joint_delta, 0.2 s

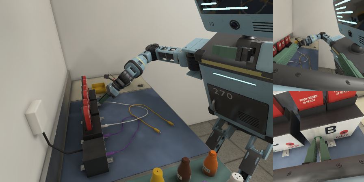R joints 96 90 -86 112 -146 42 69, 533 -550 45, 74 -25 -62, -31 -95 1, 10. L joints 93 23 -11 103 -54 84 -22, 408 109 437, -30 -95 -7, -95 30 -4, 110. Torso joints 395. Base. Camera 821 298 527, -49 -75 -44, -83 56 -5

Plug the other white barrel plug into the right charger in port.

R500500500501499501501522 B500500500
